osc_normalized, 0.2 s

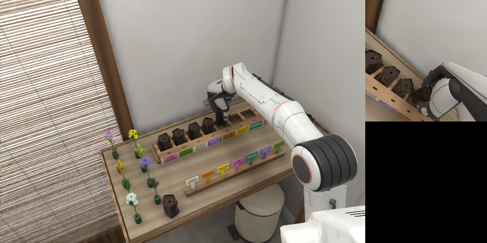R 735 -30 116, 1 -17 -99, 100 7 -1, 42, tips 22 33 177, 34 97 178, 9 96 178, -14 61 80, -31 59 72. Base. Camera -79 356 918, 70 -19 -68, -33 -94 -8

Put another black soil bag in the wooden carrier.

[0.004, -0.005, -0.020, 0.000, 0.000, 0.000, 0.60, 0.000, 0.000, 0.000, 0.000, 0.000, 0.000, 0.000, 0.000, 0.000, 0.000, 0.000, 0.000, 0.000, 0.000, 0.000, 0.000, 0.000, 0.000]
